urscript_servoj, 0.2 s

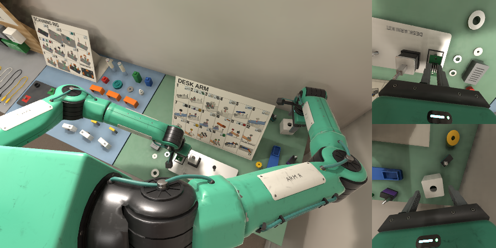R joints 38 59 -60 54 -101 62 -97, 534 -660 78, 1 0 -100, 100 -3 1, 75. L joints 57 -8 -114 79 -122 68 -98, 353 -166 55, 0 0 -100, 33 94 0, 16. Torso joints 872. Base. Camera 89 -326 968, 41 15 -90, 11 -99 -11
servoj([0.6566, 1.0368, -1.0449, 0.9491, -1.7566, 1.0784, -1.6996]) # right
rq_move(82) # right
servoj([0.9952, -0.1436, -1.9929, 1.3852, -2.1218, 1.1909, -1.7134]) # left
rq_move(219) # left
set_torso([0.872])
set_base([0.000, 0.000, 0.0000])

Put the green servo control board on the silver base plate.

servoj([0.9931, -0.1442, -1.9941, 1.3787, -2.1218, 1.1875, -1.7171]) # left
rq_move(255) # left
set_base([0.000, 0.000, 0.0003])
